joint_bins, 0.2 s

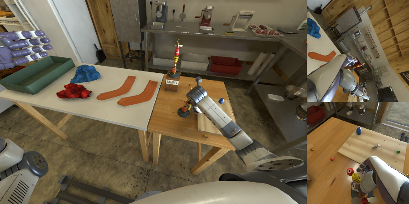R joints 15 40 -14 112 15 -105 140, 526 -388 840, 57 15 -81, -31 -88 -37, 22, tips 15 21 124, 15 72 126, 6 44 74, -10 40 66, -22 39 59. L joints 48 21 17 119 83 -92 93, 479 182 1299, -4 -100 7, -98 6 20, 96, tips 15 12 123, 21 -106 124, 4 -106 125, -13 -107 122, -28 -104 102. Torso joints 674. Camera 127 -22 1386, 66 -19 -73, -27 -96 0

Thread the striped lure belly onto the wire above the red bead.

127 126 126 125 125 132 129 57 128 128 128 128 128 128 128 128 128 128 128 128 128 128 128 128 128 128 128 128 128 128 255 128 128 128 128 128 128 128 128 128 128 128 128 128 128 128 128
